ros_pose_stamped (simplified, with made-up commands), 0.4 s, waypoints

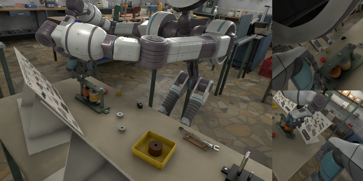R 573 -532 202, 0 0 -100, 94 35 0, 44, tips 21 26 153, 30 90 155, 6 90 154. L 689 -233 112, 0 0 -100, 99 -16 0, 0, tips 24 -44 133, 29 -72 135, 9 -55 80. Base. Camera 1152 532 514, -67 -57 -47, -67 74 7
right_pose: {position: {x: 0.5725, y: -0.5319, z: 0.2024}, orientation: {x: -0.571, y: -0.821, z: -0.001, w: 0.001}}
right_gripper: {position: 0.0442}
right_thumb: {thumb_x: 0.0215, thumb_y: 0.0258, thumb_z: 0.1534}
right_index: {index_x: 0.0295, index_y: 0.0904, index_z: 0.1549}
right_middle: {middle_x: 0.0061, middle_y: 0.0903, middle_z: 0.1544}
left_pose: {position: {x: 0.6885, y: -0.2332, z: 0.1119}, orientation: {x: 0.762, y: 0.647, z: 0.000, w: 0.001}}
left_gripper: {position: 0.0000}
left_thumb: {thumb_x: 0.0241, thumb_y: -0.0444, thumb_z: 0.1329}
left_index: {index_x: 0.0288, index_y: -0.0716, index_z: 0.1355}
left_middle: {middle_x: 0.0091, middle_y: -0.0554, middle_z: 0.0797}
base: {forward: 0.0000, left: 0.0000, turn_left: 0.000}

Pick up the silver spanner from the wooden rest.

right_pose: {position: {x: 0.5731, y: -0.5322, z: 0.2017}, orientation: {x: -0.571, y: -0.821, z: -0.001, w: 0.001}}
right_thumb: {thumb_x: 0.0215, thumb_y: 0.0259, thumb_z: 0.1534}
right_index: {index_x: 0.0295, index_y: 0.0900, index_z: 0.1549}
left_pose: {position: {x: 0.6909, y: -0.2326, z: 0.1114}, orientation: {x: 0.574, y: 0.819, z: 0.002, w: 0.000}}
left_thumb: {thumb_x: 0.0240, thumb_y: -0.0434, thumb_z: 0.1329}
left_index: {index_x: 0.0286, index_y: -0.0727, index_z: 0.1356}
left_middle: {middle_x: 0.0091, middle_y: -0.0554, middle_z: 0.0803}
